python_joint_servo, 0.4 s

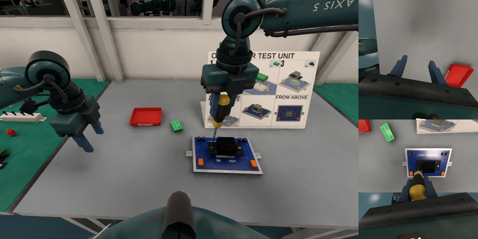R joints 128 30 -114 105 -59 80 54, 411 -109 1003, -1 0 -100, 20 -98 0, 29. L joints 78 61 -70 121 -89 101 -34, 384 250 919, 0 -1 -100, 100 -4 1, 56. Torso joints 317. Base. Head 0 43. Camera 111 0 1250, 73 0 -68, 0 -100 0
right.servo_j([2.232, 0.532, -1.998, 1.839, -1.028, 1.394, 0.935])
right.gripper.move(0.029)
left.servo_j([1.370, 1.069, -1.214, 2.109, -1.561, 1.766, -0.588])
left.gripper.move(0.056)
torso.move(0.317)
base.move(0.000, 0.000, 0.000)
head.move(0.000, 0.750)

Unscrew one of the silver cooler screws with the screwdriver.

right.servo_j([2.125, 0.567, -1.881, 1.849, -1.114, 1.459, 0.111])
right.gripper.move(0.000)
left.servo_j([1.370, 1.067, -1.214, 2.106, -1.561, 1.767, -0.590])
